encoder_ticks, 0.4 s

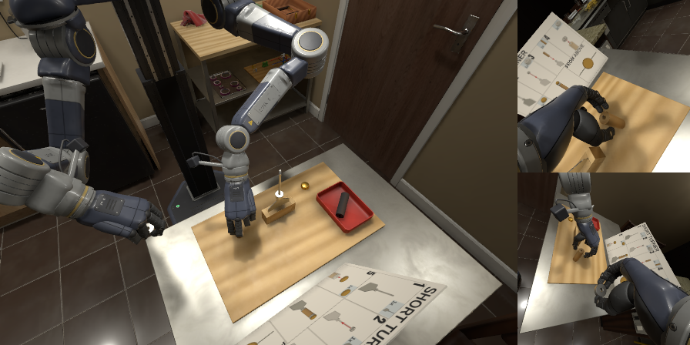R joints 36 48 -31 87 -121 102 137, 522 -209 1037, 0 0 -100, 49 87 0, 20, tips 15 29 124, 24 65 125, 6 64 125, -10 43 56, -22 42 51. L joints 18 77 -109 84 43 -47 64, 533 -15 895, 0 0 -100, -91 42 0, 38, tips 15 -21 124, 24 -73 125, 6 -73 125, -10 -40 66, -21 -39 60. Torso joints 643. Base. Camera 858 -103 1521, -56 28 -78, 49 87 -4
2452,2595,1698,3037,675,3208,3609,20,15,29,124,24,65,125,6,64,125,-10,43,56,-22,42,51,2253,2927,802,3000,2540,1509,2779,38,15,-21,124,24,-73,125,6,-73,125,-10,-40,66,-21,-39,60,643,0,0,2048

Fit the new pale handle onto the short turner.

2452,2596,1698,3037,675,3208,3609,5,16,38,122,23,60,124,6,61,124,-11,42,57,-21,42,52,2254,2927,803,3001,2540,1510,2779,23,15,-28,124,24,-65,125,6,-65,125,-10,-39,66,-21,-39,60,643,0,0,2048
